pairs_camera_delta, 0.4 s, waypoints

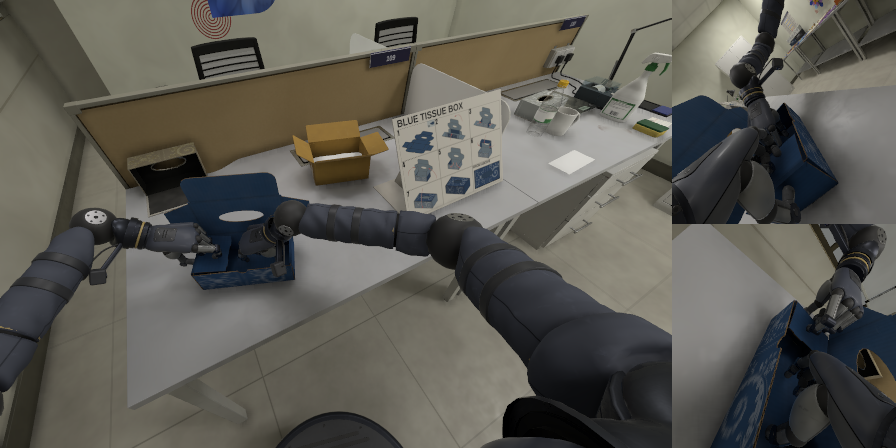R -196 95 712, 0 49 87, -100 -3 1, 48, tips 11 4 124, 14 90 126, 7 44 73, -10 40 65, -21 39 58. L -315 90 657, 28 51 82, -95 25 16, 27, tips 16 -18 107, 16 -76 108, 6 -44 74, -9 -40 66, -21 -39 59. Base. Head -12 48. Camera 606, 0 -67 -74

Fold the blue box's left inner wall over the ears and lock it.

R: position x=+4 y=+10 z=+11 rotation rx=-0.6 ry=+0.9 rz=-0.6 grip=+4 thumb thumb_x=+4 thumb_y=-2 thumb_z=+0 index index_x=+1 index_y=+3 index_z=+0 middle middle_x=+0 middle_y=+0 middle_z=+0 ring ring_x=+0 ring_y=+0 ring_z=+0 little little_x=+1 little_y=+0 little_z=-1 | L: position x=-4 y=+5 z=+9 rotation rx=-2.3 ry=-13.1 rz=+8.8 grip=-3 thumb thumb_x=+0 thumb_y=+0 thumb_z=+0 index index_x=+1 index_y=+7 index_z=+0 middle middle_x=+0 middle_y=+0 middle_z=-1 ring ring_x=+0 ring_y=+0 ring_z=+0 little little_x=+0 little_y=+0 little_z=-1 | head pan=-0.1 tilt=+0.0
